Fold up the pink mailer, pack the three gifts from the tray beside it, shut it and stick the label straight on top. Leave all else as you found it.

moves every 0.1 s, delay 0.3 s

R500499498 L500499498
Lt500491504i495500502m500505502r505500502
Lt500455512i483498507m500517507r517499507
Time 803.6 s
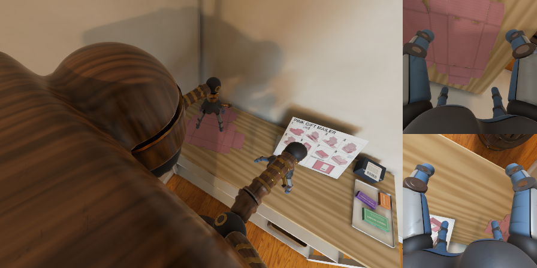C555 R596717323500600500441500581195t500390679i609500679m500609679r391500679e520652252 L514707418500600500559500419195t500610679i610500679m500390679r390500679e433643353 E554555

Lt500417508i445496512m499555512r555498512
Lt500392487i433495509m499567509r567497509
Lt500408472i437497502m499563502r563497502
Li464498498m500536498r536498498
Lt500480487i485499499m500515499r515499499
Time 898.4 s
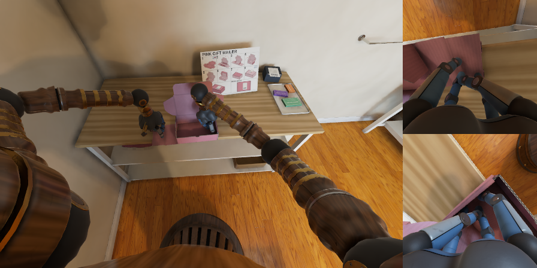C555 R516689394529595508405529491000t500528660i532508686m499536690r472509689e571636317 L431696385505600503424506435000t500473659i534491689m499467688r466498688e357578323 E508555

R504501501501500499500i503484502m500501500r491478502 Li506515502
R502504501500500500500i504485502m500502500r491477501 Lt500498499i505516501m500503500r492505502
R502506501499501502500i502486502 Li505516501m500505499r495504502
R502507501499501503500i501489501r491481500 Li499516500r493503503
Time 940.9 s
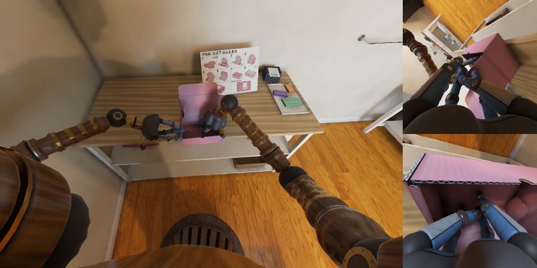C555 R508696392468593519419463545000t500527660i529504690m499536690r472503689e589652295 L467668364584554509447584493000t500474662i532495690m499465690r478496686e341606282 E508555

Ri511498502 L502507521r483500504e510502519
Rr486494502 L497507521499500501500e509503515
Ri512497501 L493507520500500501500r489502502e508506510
L490508517e506508505
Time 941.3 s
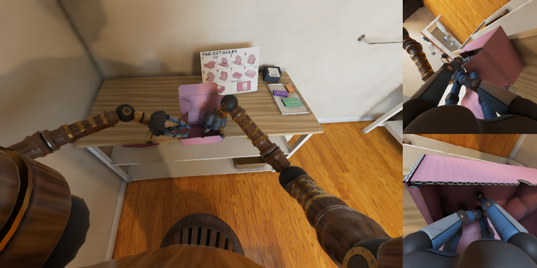C555 R508696392468593518419463545000t500527660i529505689m499536690r472503689e589652296 L473670372583555507446583490000t500474662i532495690m499465690r472490688e346608292 E508555

R499509498r484494502 L488508513501500500500r494503502e504508501
Ri514498501r483494502 L487509508502500500500r494504502e502509496
Ri515498501r482494502 L486510503503499500500r497505501e500509490
L485512499r503506500e499508489
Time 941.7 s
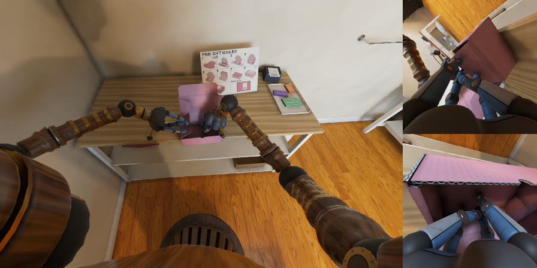C555 R508696392468593518419463545000t500527660i529505689m499536690r473503689e589652295 L469673381583555506445583490000t500474662i532495690m499465690r461489690e349610296 E508555

Ri515498501r482493502 L486513497502500501500r505507499
Ri512498500r482493501 L489513497501501503500r504508499
Ri518498502r481493502 L493511499499500507500r503504499
Ri512498502r479494503 L496508500499500511500m500503500r501500499
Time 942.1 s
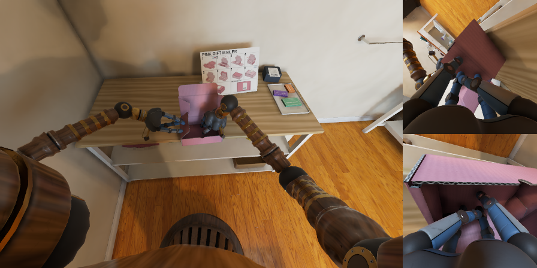C555 R508696392468593519419463545000t500527660i532505688m499536690r470504689e589652295 L463678382583555509446584493000t500474662i532495690m499465690r461492691e348614291 E508555

Ri511498503r484494504 L500504499498500515500r502498499e496459529
Ri509497503 L504501499498500518500m499505499r502499499e499447538
Ri508497503 L506498499498500519500m500507499r493499501e506440545
Rr486494504 L507498499497500520500
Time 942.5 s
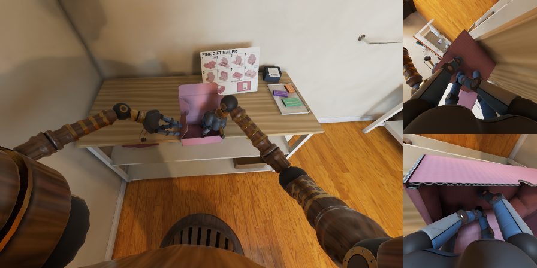C555 R508696392468593519419463545000t500527660i535506687m499536690r467503687e589652295 L459682382577564509437577493000t500474662i532495690m499463691r474498689e347604297 E508555

Ri506497502 L507499499497500521500m500507498
Ri505496502 L507499500497501521500t500496496m500509498
Ri503496502 L506499500497501520500m500510497
Rt500502499m500496499r484494503 L505500499498500520500t500496496m500508498e535460541
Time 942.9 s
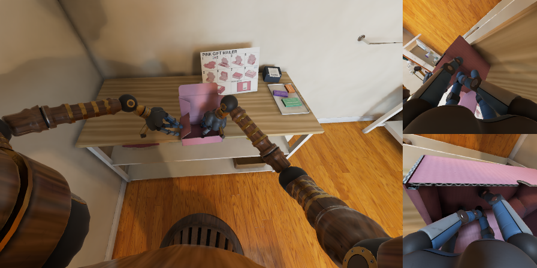C555 R508696392468593519419463545000t500527660i537506689m499536690r468503688e589652295 L460681382557582507419558491000t500474662i532495690m499463691r477496688e351580315 E508555

Ri502495501 L505501499498500520500t500495496m500509498e539465539
Rt500501499i504495501m500497500r483494503 L505502500498500518500t500496496m501510497e538473534
Ri503495501m500498500 L504505500498500516500t500499499e536482529
Rt500499501i503494501m500496499 L502508499498500514500t500498498m501510497e535489526
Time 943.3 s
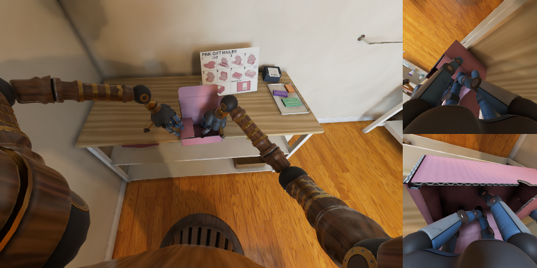C555 R508696392468593518419463545000t500528660i536507690m499536690r468503689e588653295 L461681382533594504406533490000t500473661i532495690m498465690r476496688e364563331 E508555

Rt500502498i502494501m500497499r483494504 L500512499498500513500t500500499
Ri501494501m500496499 L498514499498500511500t500500499m501510497
Ri500493500r484493503
Ri502493500m500497499r485493503 Lt500494494
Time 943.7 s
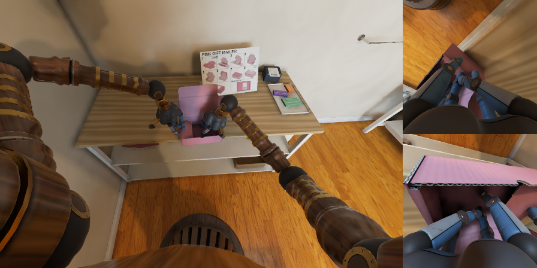C555 R507696392468593518419463545000t500527661i535507690m499536690r467504689e588652295 L462681382513599502401514489000t500473661i532495690m499467689r476496688e376556340 E508555

Ri504493501 L496508498t500497497
Ri499493500r486493503 Lt500497498
Rt500497503i498493500m500499500 Lt500504504m500512498
Ri497493499r483493502 Lt500503503m500513498
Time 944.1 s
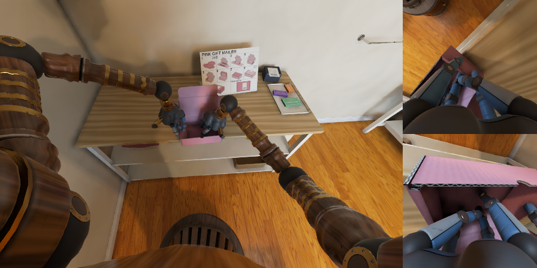C555 R507696392468593519419463545000t500528659i536506690m499536690r468504690e588652295 L462683382508600501401508489000t500471659i532495690m499465689r476496688e379556342 E508555

Ri497492499r485493502 Lt500501502
Ri499492500r484493502 L497506498t500499500m501516497
Rt500501499i497492499m500498500 L497508498500499503500m501518496
R498505500499499499500i496492499m500497500r488493502 L498508498t500496497m501516496
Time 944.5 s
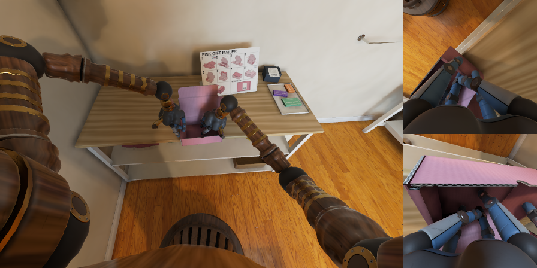C555 R507696392468593519419463545000t500526661i535506690m499536690r468504690e588652295 L462684382508600501401508489000t500474661i532495690m499463690r476496688e379557342 E508555

R496500500499497500500i495492499m500496499r487494501 L498507498499498502500
R492497500499494502500t500501499i496494499r490495501 L497507498499498501500
R488496499500491504500i498501500r488497501 L496505497500500499500m500517496
R483496498501487505500i500506500r494499500 L497502497500500498500t500499498m500518495
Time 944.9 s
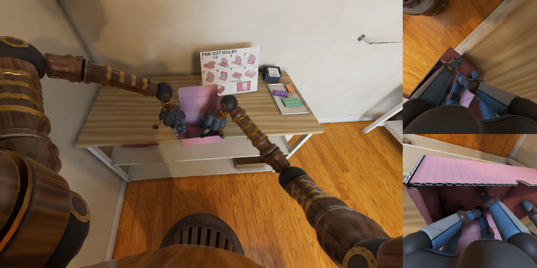C555 R507695392468593519419463545000t500526662i533502690m499536691r462501691e588652295 L462685382507600501401507488000t500473661i532495690m499462691r476496688e379557342 E508555

R480497498502484506500t500502499i501506500r504502499 L497502497500500498500r491499501
R480499499502485506500i501504500r512505498 L498502497500500497500r490499501
R481500499502487506500t500501499i501502500r510505499 L499501497500500497500t500502501i501497500m501519494r489498501
R483501498501489505500t500503497m500498500r510504499 L499501498501500497500t500501500m501519493r488497501
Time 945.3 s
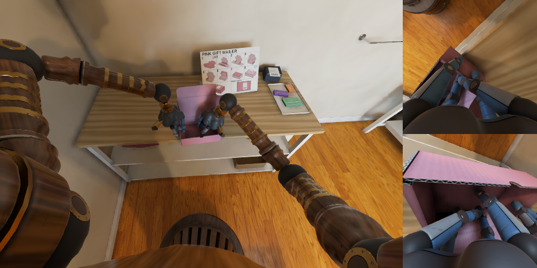C555 R501694391460591514415458531000t500526661i531502689m499534690r453498692e587650297 L462686381511599501401511487000t500473661i532496690m499465691r476498688e376559339 E508555

R484501498501493503500t500503497 L499501498501500496500t500500499i501496500r487497501
R486501497501496502500t500501499 Lt500499499i501495500r488496500
R487501497t500501499m500496499 Li501494500r489495501
R488501497 L501499499t500498499m502516495r492494500
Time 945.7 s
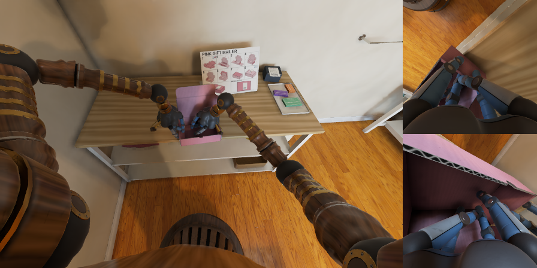C555 R492694390452587507414451514000t500527661i532505689m499536690r465503690e584648300 L461686381516599502402516488000t500474661i531497690m499467690r474499689e372560336 E508555

R489501497 Lt500499499i502493500r493494501
R490500497 L501500499500500498500r494493501
R492498497 L501500499501500495500t500500499i503493500
R494496498t500501499 L500500499501500493500i503492500r495493502
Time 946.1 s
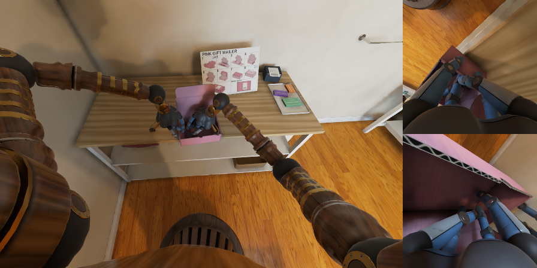C555 R487695390450587506414450511000t500527661i532505689m499535690r468504690e582648301 L461686380517598502402517488000t500473660i531497689m498467689r468499688e372561336 E508555

R494496498 L500500498501500493500t500499499r495493502e488511490
R494496498 L501500498501500493500m503518495r496492502
R494496498t500501499 L502500499501500493500i503492500r497492501
R493496498t500503496 L502500499501500492500i503491500r498491501
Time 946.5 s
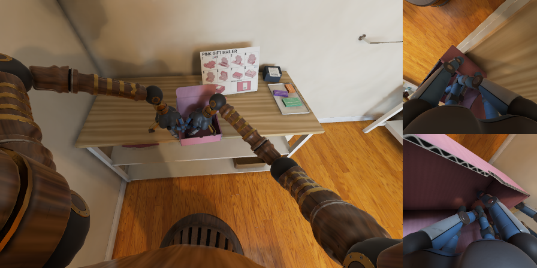C555 R482694389450587507414450512000t500527661i532505689m499535690r468504690e580648302 L461686380525597503404525488000t500474660i531497689m498466689r467498688e367564332 E508555

R492496497 L502500498501500492500i502491500m502521494r497490501
R494497497t500504495 L503500498501500494500t500499499i500491500m502521493r497488501
Rt500503496e500497505 L503499499m502522493r495487501
Rm502503500 Li500493500r493486502e502502502
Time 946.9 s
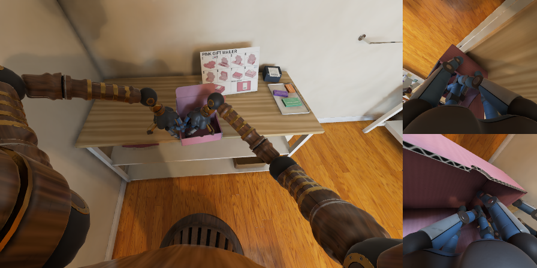C555 R480693389451587507414450512000t500526662i532505689m498530689r468504690e579647303 L461687380534594504407534487000t500474660i533495689m499466690r469502689e361569327 E508555

Rt500502497 Lr492485502
Rt500503497m503506501 Lr491484502
Rt500502498m504507502 Li502493500m501522493r494483500
R498500497t500503497m504509502 Lt500500499m501523492r496482500
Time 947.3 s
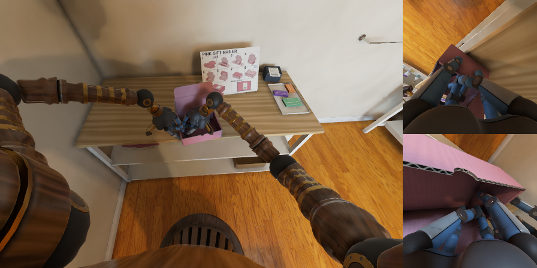C555 R479692389451587507414450512000t500525661i532505689m497530688r468504690e580646304 L461686380537593505408537487000t500474660i533494690m500466690r470503689e361569326 E508555

R499501496500504500500t500502498 L502498498501499495500t500499499i501493499r493481500
R501503494500510500500m505509502 L502497496502496490500t500500499r490481501
R501504493500512501500t500501499i501501501m505510503 L501496494503495487500t500499499i502492500r492480500
R501505493500512501500t500502498m504510503 L500496494504494486500i501492500m502524492r490479500
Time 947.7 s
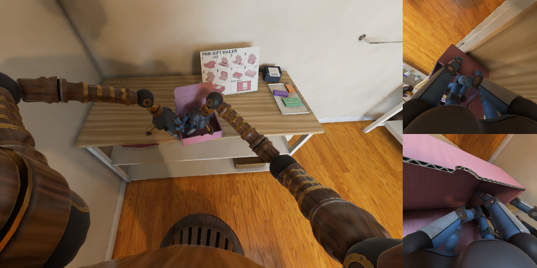C555 R479692389451587507414450513000t500525661i531505689m497530688r468504690e580647303 L461686380537593505408537487000t500474660i533495690m500466690r471503689e360569325 E508555

R502506493500513500500t500501499i503502501 L501495495504494486500t500498499m502525492r491478500
R502507493500513499500t500497503m503505502 L502495495504495486500t500499499i502490500m502526491r491477500
R498505494500508499500t500501500m502500500 L503496496503497490500t500498499m503528491r492476500
R494502495t500502499i505502501m502497500 L505497499502499494500i504488500r493475499
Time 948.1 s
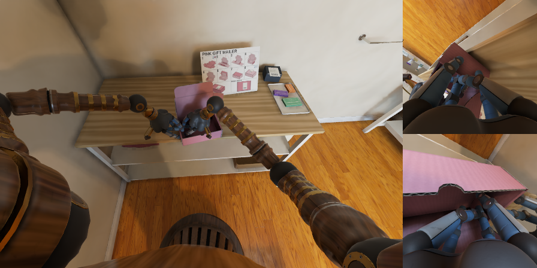C555 R481693388452586516418449528000t500527659i529505689m500536690r468504690e580653296 L461686379551585512417552481000t500474660i531497690m498465690r467502690e350578313 E508555

R492501496m502496499r500498500 L507497500i505486500m503530490
R491500496m504496499 L508497500i505485500m503531490r494475498
R489499495i508506501m505496499 L508497500i505484499r495474498
R488499494i510508501 L509497499i505483499m503532490r496474498e502506501
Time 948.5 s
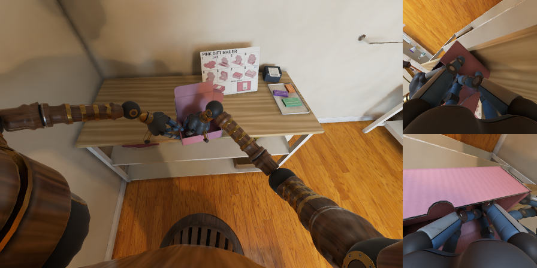C555 R481694387455587521421450536000t500526661i526502689m498535690r468504690e579655294 L461686378558580516423560478000t500473660i530499689m499463691r465500690e348582308 E508555

R488498493i510508502m507499500r500501500 L509497499i505482499r496473498e503507502
R488498493t500501498i515509503m508501501 L510498500i503482499r496472498
R487498493i515510503m509502501 L511499500i502481499m502534489r496471498
R486498494i518511503m510503501 L512499500i502480499m501534489r496470498
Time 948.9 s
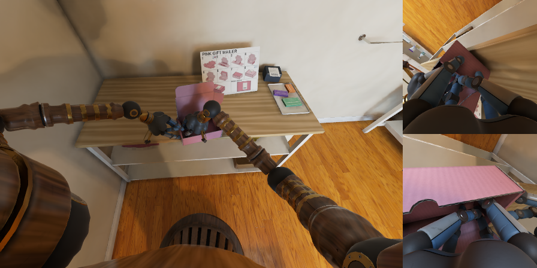C555 R478693386456587521421451537000t500526661i523499687m496530689r468503690e578655295 L461686378557580516423559478000t500473660i532499689m499463691r466500690e348581309 E508555

R489498494t500501498i517512503m510504499 Lm501535489
R491498494500499502500t500502497i517513503m511505499 Li501479498m500535488r496469497
Rt500501498i518514504m511507500 Li502478499r499469496
Rt500501499i519515504m512504500 Li502477498r499468496
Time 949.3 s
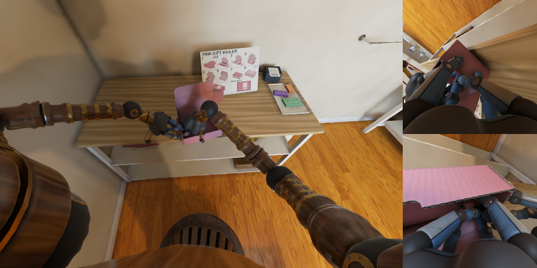C555 R476693386456587522421451537000t500524662i524501687m496530689r468504690e577654296 L461685379557580516423560478000t500473661i532498689m501464691r467500690e348581309 E508555

Ri520516504m513507501 L511499500501501497500t500499499m499535487r497468496
Rt500501499i522517504 Li503476498r495467496
Ri523518504m513505501 Li502475498r497466495
Ri524518504m514504501 Li501474498
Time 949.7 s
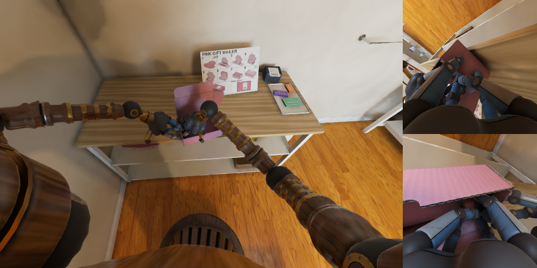C555 R476693386456587522421451537000t500525660i524500687m496529687r468504690e577654296 L461685379557580516423559478000t500474661i531498689m501464691r467500690e348581309 E508555

Ri527519504m514503501 L511499501501501499500i503474498m498535487r498465495
R491500496i530520503m513501500 L512499502499501504500i503473498m498536486r499464495
R491500498i530521503m513499499 L512499504498501508500i503473497r497463496
R491499498t500501500i533522502 L513499505497501510500i504472497m497536486
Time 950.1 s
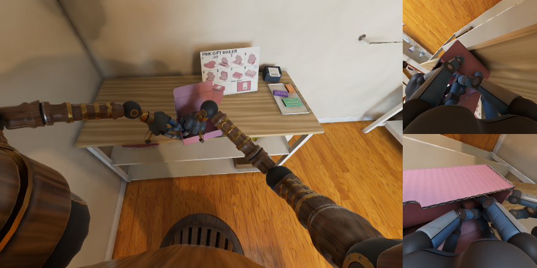C555 R476692386456587522421451537000t500525660i524500688m498529687r468504690e577654296 L461685378557581516422559478000t500474661i531498690m501465690r466500690e349580311 E508555

R491499497t500501499i531523502 L512499505497501509500i503472497m497535486r498462495
R491499497t500501499i532524501m509497499 L512499504498501508500i505472497e524488527
R490500496i533525501m508496499 L511501503499501506500t500500499i505472497
R491500496i531525501m508495498 L511503502500501504500i506472497m498532487
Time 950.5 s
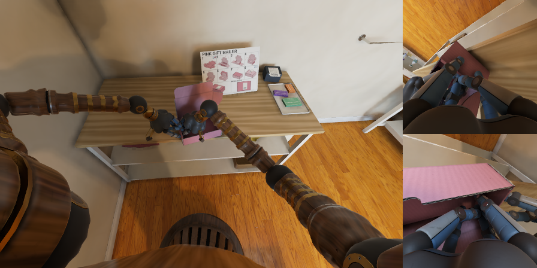C555 R476693387456587522421451537000t500525660i527501689m501528687r468504690e576654297 L461685380544589512415546475000t500474661i530497689m500468690r468500690e355572319 E508555

R491501495i534526501m507494498 L510506502m498531487
R491502495t500501499i535526501m506493497 L510509501501501499500
R491503495i532527501m505493497 L509512501i506473497
R491503495m505492497 L510516500m498532486
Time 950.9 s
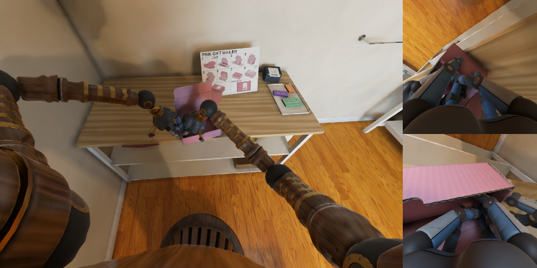C555 R475694388456587522421451536000t500524661i527502688m502528687r468504690e576653297 L461686381532594509409533475000t500475661i531495689m499469689r469498690e362567328 E508555

R491503495i533527501m504492497 L510516500i505475497m498532486r495466495
R491504495t500500499i533527502 L511517500t500501501
R491504496t500501499i534528502m503491497 L511517501t500502502i503476497m498532487
Rm501496499 Li502477497m499533486r494468496
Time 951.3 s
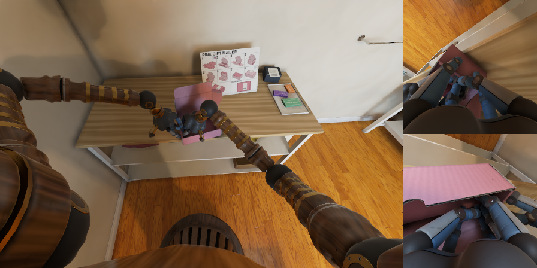C555 R476695389456587521421451536000t500524661i527503687m502527686r468504690e576653298 L461688382532594509409533475000t500471657i533493690m499467689r470495689e362569329 E508555

Rt500501500i540527501m498506501 L512513501i501478497m499532487
R490503496t500501499i539527500m497508501 Lt500505505i500479497m499531488r494470496
Rm497509501 Lt500508509m499529489r493470496
R491503496i543526500 L512511500499500500500t500510510i499480497m499528490r492471497
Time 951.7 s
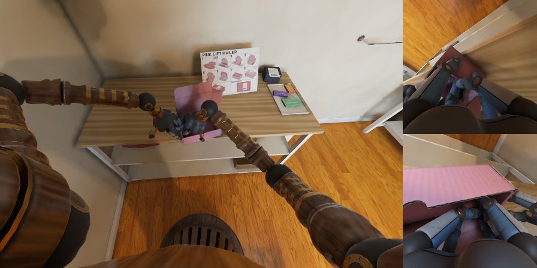C555 R476695389455587521421451536000t500524661i526505688m502528687r468504690e576653299 L460690382533594510409534475000t500468653i535492690m498465689r470494689e362570329 E508555

R495502496500500501500t500501500i540526501m500503501 L510508500499499501500t500506507m499526490r494471497
R499500496500499501500t500502500m500501501 L508505500499499502500i498481497m500525491r494472497
R501499496i538523501m500497501 L506501500499499502500t500507508m500524492r492473497
R504497496499498501500t500502499i540520499m500496500 L505498500t500502502i497482497m500522493r492475498e507496507
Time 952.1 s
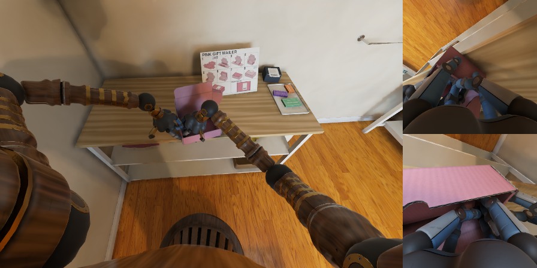C555 R476695389455587521421451536000t500525660i527506688m498534687r468504690e576653298 L460690382533594510410535475000t500468653i535492690m498465689r470493689e361570328 E508555

R509495498499497500500t500502499i538520499e507496505 L503496500500499501500t500501502i497483497m500521493
R515494502498497499500t500502499i535516498m500499500e509491507 L502494500500498501500t500502501m500520494r492476498
R524495507498497498500t500502499i529511498e510487510 Lt500503502i497484497m500519494
R532496513497496496500i525504499m500499500e511485514 Lt500502503i497485498m500519494r493481497
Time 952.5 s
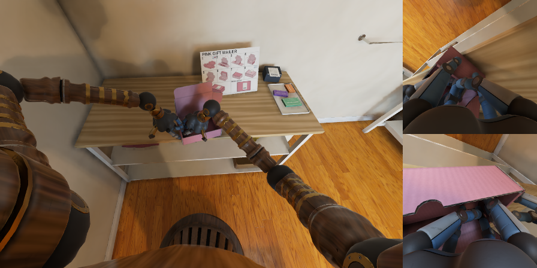C555 R480694389456587520419451534000t500527660i539518690m499533689r468504690e579652297 L460688380530595509409532472000t500468653i534492690m499464689r469491689e363566328 E508555

R539497517497495494500i512499500m500497500e511482518 Lt500501501m501522494r495486498
R539500518497496494500i482486503r500499500e510482517 L501499500t500501502i498488498m501524495r498491498
R531504515498497495500i473484503m500496499r498499500e507485513 Lt500500501i500488498m501525496r500494499
R521508509499498496500i475485501m501495499r500499500 Lt500501502i500489498r502497499
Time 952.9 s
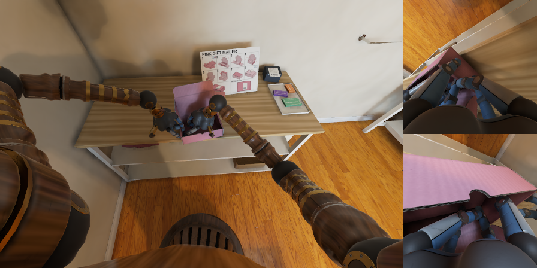C555 R491693393459590515415457531000t500528660i571529689m499534689r468504690e584647302 L460688381529595509409531471000t500468653i532488689m498457690r463479689e363566329 E508555

R512511504499499497500i481488499m501499500r499499500 Lt500500502i500490499m501525495r502499500
R505512501i486492498 L500497498500500500500t500502504i500491499m501531493r504500499
R502509499i492495499 L501491498500500500500t500501502i501492499m500533492r505502499
Ri491494499m500499500r496494501 L501486498t500500501i497493498m500534491r504503499
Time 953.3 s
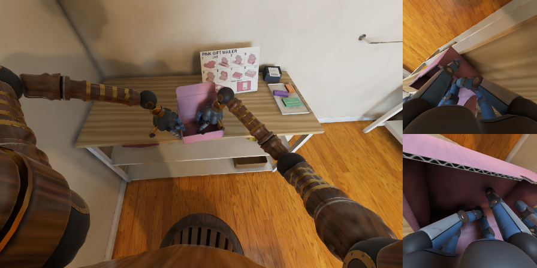C555 R503696399465593511411463528000t500528660i546512691m499534689r469505689e586643305 L460688381529595509409530471000t500469655i531488689m499455692r462480689e363565329 E508555

R501508498500500499500i490493499r495493501 L499485497501500496500t500501500i499494498m500533491r504504499
Ri488492498 L496486496502499492500i503495500m500533490r503504500
Ri486491498r494491502 L493487495504499487500i506495501r502510501
Ri485490497 L491488495505500484500t500501501i505496501m499532490r500510501
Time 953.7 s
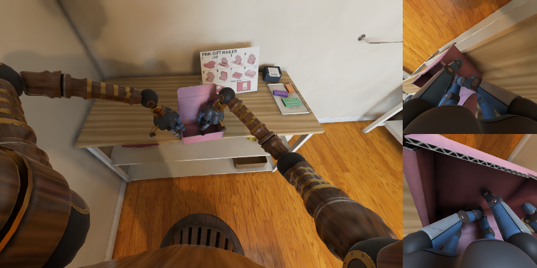C555 R504696400465593511411463528000t500528660i541512691m499536690r471509689e586643305 L461685381528596509409529472000t500471658i529490689m500459692r466483689e364564330 E508555

Rt500502499i485489497r495490502 L489489494505500483500i505497501r500508501
Ri489489497r494489501 L490489494505500483500t500501500i501506501m500505497
Ri493490498r493489501 L489489495505499483500i500508501m500498499
Ri495491498r493488501 L491490496504499485500t500502501m500496499e479532457
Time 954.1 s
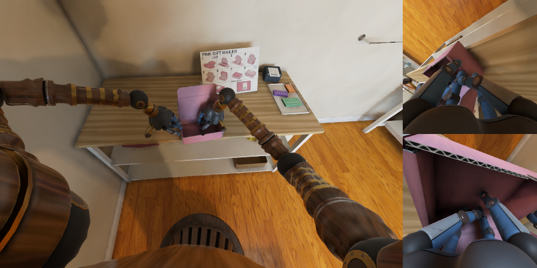C555 R504696400465593511411463527000t500528660i531509689m499536690r470508689e587644306 L459679380545588514416547474000t500473659i532486689m499468690r468494689e350570314 E508555

R501508499i497491499 L495494498503500492500t500502501m500494500
Ri499492500r495487501 L500498499m500491501
Rr493487502 Lt500499500m500498501
Ri502493501r493486502 Lm500498501
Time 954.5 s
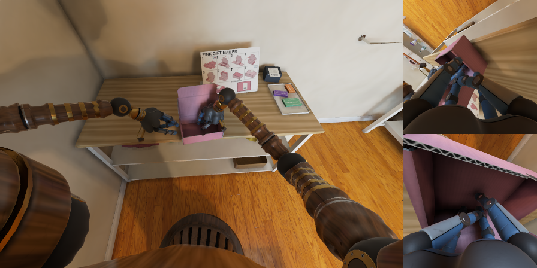C555 R504696400465593512411463527000t500529660i525505688m499536690r469507689e587644306 L455675378562576520428565477000t500473659i533494690m499466689r468496690e342579299 E508555

Ri503494501r494486502 Lt500498500
Ri503494501r492486502 Lt500498499m500502500
Ri504495501 L501499498t500496497m500503500
Ri505496501 L501499498t500497498
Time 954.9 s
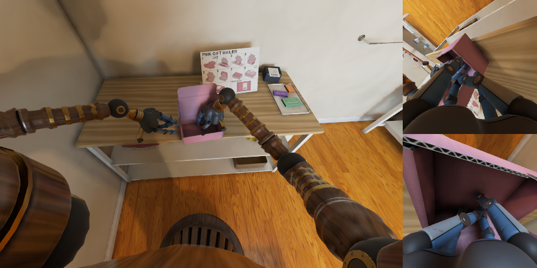C555 R504696400465593512411463527000t500529660i524504688m499536690r470505689e587644306 L455675378564574520429567478000t500473660i532494690m499461690r468496690e341581298 E508555

Ri506496502r491487501 Lt500497498m500505500
Ri509497502r490487501 Lt500500501m500503500
Ri510497503m500498500 Lm500502500
Ri510498502r490487502 Lt500499500
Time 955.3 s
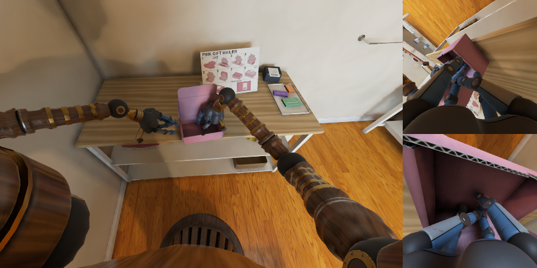C555 R504696400465593512411463527000t500529660i525503688m499536690r470504689e587644306 L455674378564574520429567478000t500470658i532494690m499462690r468496690e341581297 E508555

Ri512498503m500498500r491487502 Lt500500499
Rm500496499 L503498501501500499500
Ri514499503r489488502 L506495507506500496500
Ri516499503 L509492512510500494500
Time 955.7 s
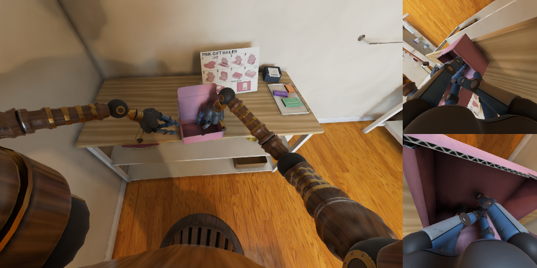C555 R505696401465593512411463527000t500528660i525503688m499538691r470503689e587644306 L455674378564574520429567478000t500470659i532494690m499462690r468496690e341581297 E508555

Ri517499504m500498499 L510492514511500494500t500499500
Ri514499503r488488502 L512492513510499494500m500503500
Ri514499503r488488502 L514493511507499495500t500498499e503514500
Ri514498502m500494499r488488502 L515493508504498496500t500499499
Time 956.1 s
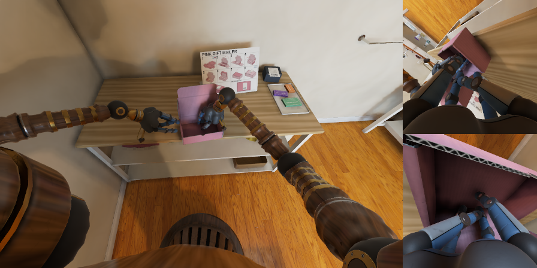C555 R505696401465593512411463527000t500528660i529504688m499536690r470503689e587644306 L458672382568568527434573485000t500471659i532494690m499462690r468496690e340588294 E508555

Rm500493499r488489502 L516494507500497497500t500499499m500506499
Ri511497502 L517494507497497497500m500506499
Rt500501499m500498500r488489502 L516493510494497498500r498500500
Ri509497502 L515494512493497498500t500499499
